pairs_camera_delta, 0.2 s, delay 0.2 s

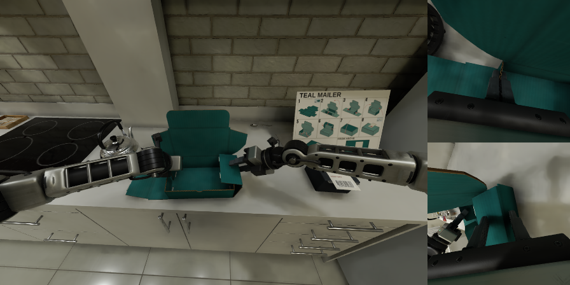R 86 89 538, -66 29 69, 71 52 47, 41. L -165 91 575, -1 21 98, 100 -1 2, 2. Base. Head 0 41. Camera 1324, 0 -75 -66

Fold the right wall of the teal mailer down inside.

R: position x=-23 y=+11 z=+10 rotation rx=+0.8 ry=+11.0 rz=-11.9 grip=-1 | L: position x=+2 y=+1 z=+0 rotation rx=+0.1 ry=+0.4 rz=+0.2 grip=-2 | base forward=+0 left=+0 turn_left=+0.0
